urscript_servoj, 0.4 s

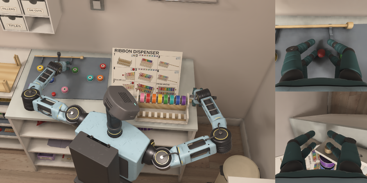R joints 111 51 -118 95 -90 44 21, 623 -208 102, 54 25 -81, -73 -34 -59, 29, tips 19 -23 131, 19 23 131, -19 23 131, -19 -22 131. L joints 112 100 -124 85 -111 29 -66, 489 678 41, 69 32 -65, 42 -91 0, 29, tips 19 23 131, 19 -23 131, -19 -17 133, -19 19 133. Torso joints 569. Base. Camera -566 -425 1544, 57 29 -77, 48 -88 2
servoj([1.9439, 0.8874, -2.0510, 1.6590, -1.5770, 0.7640, 0.3740]) # right
rq_move(188) # right
set_thumb([0.019, -0.023, 0.131]) # right
set_index([0.019, 0.023, 0.131]) # right
set_middle([-0.019, 0.023, 0.131]) # right
set_ring([-0.019, -0.022, 0.131]) # right
servoj([1.9468, 1.7461, -2.1615, 1.4863, -1.9360, 0.5062, -1.1576]) # left
rq_move(188) # left
set_thumb([0.019, 0.023, 0.131]) # left
set_index([0.019, -0.023, 0.131]) # left
set_middle([-0.019, -0.017, 0.133]) # left
set_ring([-0.019, 0.019, 0.133]) # left
set_torso([0.569])
set_base([0.000, 0.000, 0.0000])

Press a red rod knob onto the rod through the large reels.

servoj([1.9449, 0.8869, -2.0513, 1.6621, -1.5785, 0.7642, 0.3800]) # right
rq_move(187) # right
set_middle([-0.019, 0.024, 0.131]) # right
servoj([1.9730, 1.7865, -2.0384, 1.6348, -1.9774, 0.7626, -0.9927]) # left
rq_move(187) # left
set_middle([-0.019, -0.006, 0.130]) # left
set_ring([-0.019, 0.008, 0.131]) # left
set_base([0.000, 0.000, -0.0003])
